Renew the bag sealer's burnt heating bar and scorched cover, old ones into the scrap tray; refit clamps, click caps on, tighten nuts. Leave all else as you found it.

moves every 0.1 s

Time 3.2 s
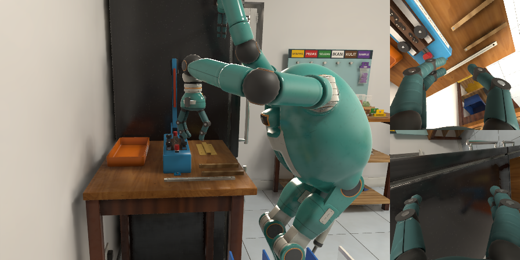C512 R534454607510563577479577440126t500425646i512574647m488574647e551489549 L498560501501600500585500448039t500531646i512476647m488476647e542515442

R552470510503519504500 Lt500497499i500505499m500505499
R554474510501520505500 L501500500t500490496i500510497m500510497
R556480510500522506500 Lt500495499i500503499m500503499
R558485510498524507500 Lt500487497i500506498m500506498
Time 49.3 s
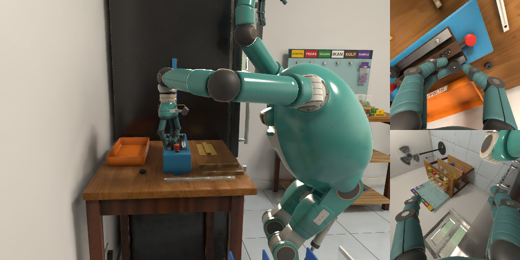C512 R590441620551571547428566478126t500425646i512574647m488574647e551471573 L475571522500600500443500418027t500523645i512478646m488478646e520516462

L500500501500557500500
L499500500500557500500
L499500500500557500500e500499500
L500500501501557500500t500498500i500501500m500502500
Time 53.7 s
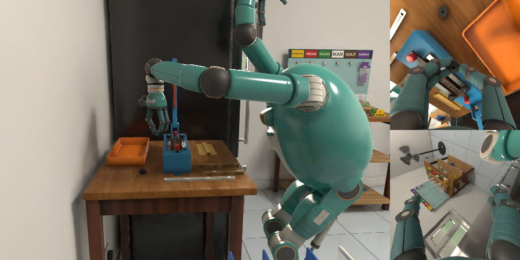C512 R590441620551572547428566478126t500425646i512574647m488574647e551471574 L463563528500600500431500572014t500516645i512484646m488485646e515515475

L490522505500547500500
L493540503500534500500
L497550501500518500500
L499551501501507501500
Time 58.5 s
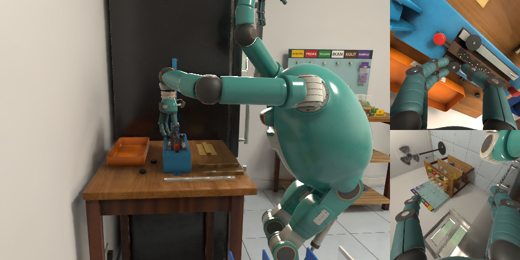C512 R590441620551571547428566478126t500425646i512574647m488574647e551471574 L473571552500600500562499422021t500519645i512481646m488481646e512521488

L500500500t500496500i500504500m500504500
Lt500499500i500499500m500499500
Lt500492497i500505498m500506498
Lt500484492i500512495m500512495
L500500500501496500500t500478489i500517493m500517493
L500500501500476500500t500480490i500515494
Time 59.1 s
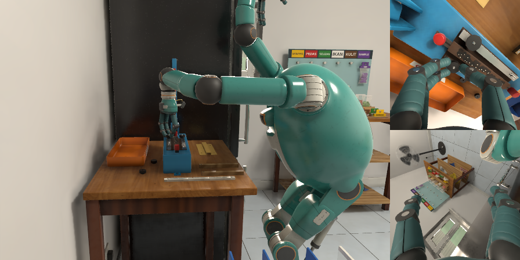C512 R590441620551571547428566478126t500425646i512574647m488574647e551471574 L473571551500600500564500423014t500515644i512485645m488484646e512521488

L500500501500453500500t500480491i500515495m500517494
L500499501500442501500m500516494
L500499501500440501500e500496500
L500500501500439500500i500515494
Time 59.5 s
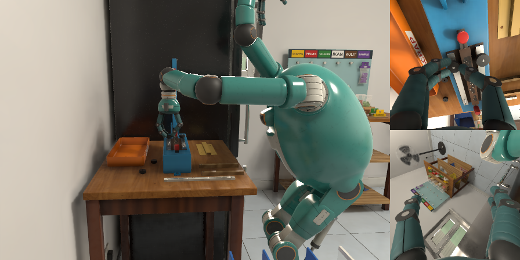C512 R590441620551572547428566478126t500425646i512574647m488574647e551471574 L473571552500600500599500490013t500515644i512485646m488485646e512521488

L500500501500439500500
L500500500499439500500
L500500500499439500500
L500500500500439500500
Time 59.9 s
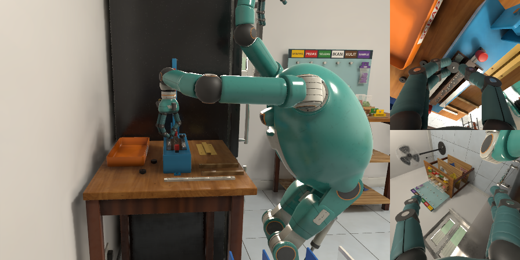C512 R590441620551571547428566478126t500425646i512574647m488574647e551471573 L473571552500600500570500572013t500515644i512485646m488485646e511520489

L500500500500439500500
L500500499500439500500
L500500499499439500500
L500500499499439500500
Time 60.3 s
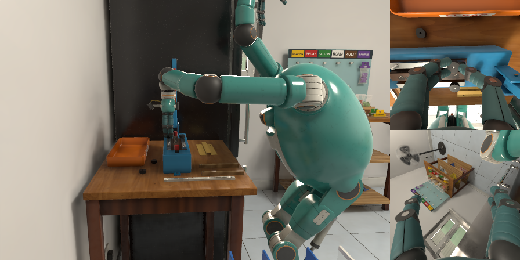C512 R590441620551571547428566478126t500425646i512574647m488574647e551471573 L473571552500600500487500599013t500515644i512485646m488485646e511520489

L501500499500440500500
L501500499500440500500
L501500499500439500500
L501500499499439500500
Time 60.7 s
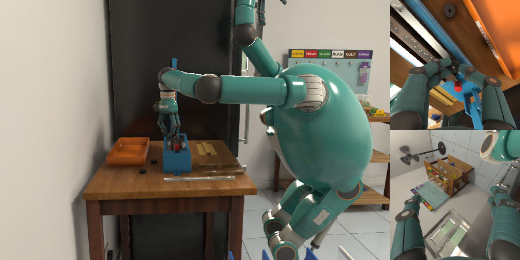C512 R590441620551571547428566478126t500425646i512574647m488574647e551471573 L472571552500600500414500552013t500515644i512485646m488485646e512520488

L502500499500439500500
L502500499500440500500e500496499
L502500500500440499500
L502500500500439499500
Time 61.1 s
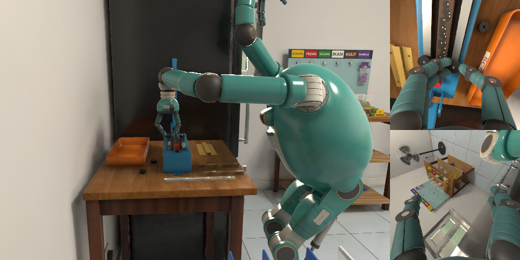C512 R590441620551571547428566478126t500425646i512574647m488574647e551471573 L472571552500600500406500465013t500516644i512485646m488485646e512519488

L502500500500439500500
L502500500500440500500
L502500501500440500500t500485493i500511495m500512495
L502500501500439500500t500495498i500504499m500504499
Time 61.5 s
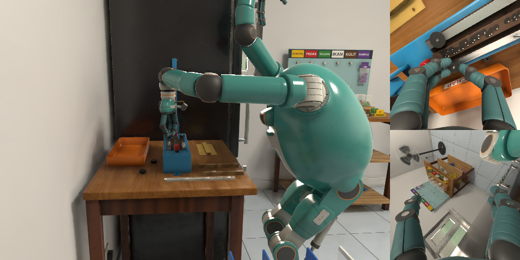C512 R590441620551571547428566478126t500425646i512574647m488574647e551471573 L473571551500600500469500405013t500516644i512486646m488485646e512519488

L502500501500443500500t500501500i500499500m500499500
L501500500500464500500t500502500i500498500m500498500
L500500500500487500500t500502500i500496500m500497500
Lt500503500i500496500m500497500
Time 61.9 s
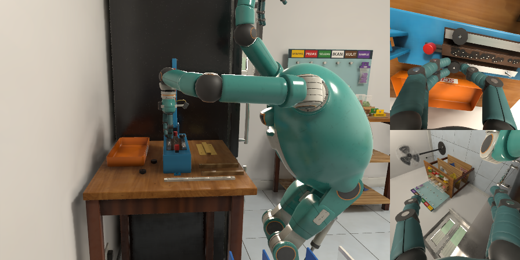C512 R590441620551571547428566478126t500425646i512574647m488574647e551471573 L473571551500600500522500403019t500519645i512483646m488483646e512519488

Lm500497500
L500500500500504500500
L500500500500525500500t500501500i500498500m500498500
L500500500500547500500t500502500
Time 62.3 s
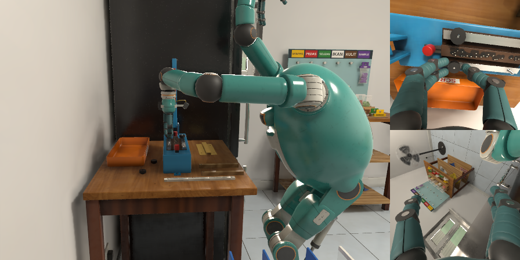C512 R590441620551571547428566478126t500425646i512574647m488574647e551471573 L473571551500600500508500400024t500521645i512480646m488480646e512519488

L499500500500558500500m500498500
L499500500500561500500i500499501
L499500501500561500500
L500500501500561500500
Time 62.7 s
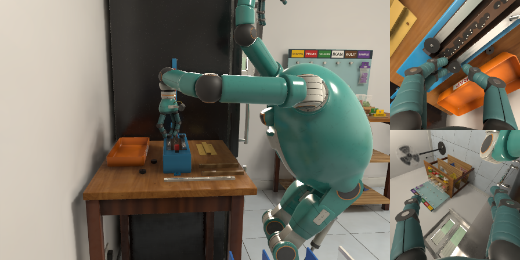C512 R590441620551571547428566478126t500425646i512574647m488574647e551471573 L473571551500600500436500423027t500523645i512479646m488478646e512520488

L500500501500561499500
L500500500500561499500
L500500501500560500500
L500500500500560500500
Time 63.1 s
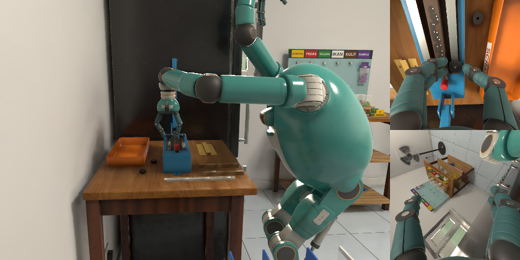C512 R590441620551571547428566478126t500425646i512574647m488574647e551471573 L473571552500600500401500513027t500523645i512478647m488478646e512520489

L500500501500561500500
L500500501501561500500
L500500501501561500500
L501500500500561500500
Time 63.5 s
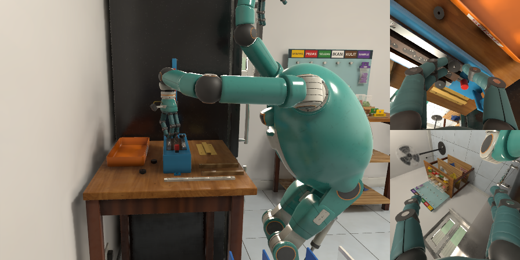C512 R590441620551571547428566478126t500425646i512574647m488574647e551471573 L473571552500600500448500586027t500523645i512478647m488478646e512520489

L501500500500561500500
L501500500500561500500
L501500499500561500500
L501500499500561499500
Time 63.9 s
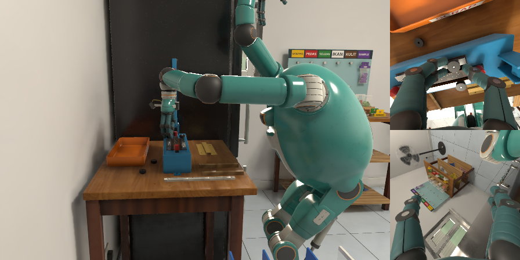C512 R590441620551571547428566478126t500425646i512574647m488574647e551471573 L473571552500600500535500594027t500523645i512478647m488478646e512520488

L500500499500561499500
L500500500500561500500
L500500500501560500500
L501500499501561500500
